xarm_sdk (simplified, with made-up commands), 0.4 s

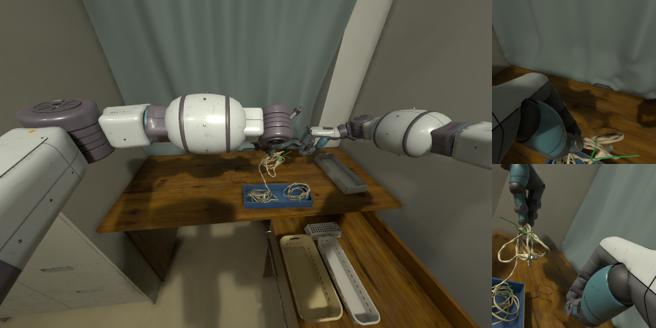R 851 -273 341, 5 48 -88, 36 81 46, 0, tips 21 48 153, 25 65 155, 8 54 85. L 744 -90 403, 34 -38 -86, -73 -69 2, 0, tips 21 -48 154, 25 -66 156, 9 -56 79. Base. Head 0 36. Camera 174 0 750, 81 0 -58, 0 -100 0
right.set_servo_cartesian([851.5, -273.4, 340.8, 152.2, -7.3, 160.1])
right.set_gripper_position(0)
right.move_thumb(21.0, 48.4, 152.7)
right.move_index(25.4, 65.1, 154.9)
right.move_middle(8.3, 54.0, 85.3)
left.set_servo_cartesian([744.0, -90.2, 402.6, 178.7, -30.3, -45.9])
left.set_gripper_position(0)
left.move_thumb(20.9, -48.2, 154.1)
left.move_index(24.8, -66.3, 155.6)
left.move_middle(8.5, -56.0, 78.5)
base.move(0.0, 0.0, 0.0)
head.move(0.1, 35.6)

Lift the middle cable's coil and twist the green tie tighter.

right.set_servo_cartesian([849.9, -214.9, 348.2, 138.4, -20.5, 153.4])
right.move_thumb(21.3, 50.6, 151.9)
right.move_index(26.2, 62.6, 154.1)
right.move_middle(8.3, 54.0, 85.9)
left.set_servo_cartesian([744.1, -90.4, 402.7, 178.8, -30.3, -45.9])
left.move_thumb(23.1, -69.9, 146.4)
left.move_index(28.3, -45.4, 147.4)
left.move_middle(8.6, -56.1, 78.4)
base.move(0.0, 0.1, 0.0)
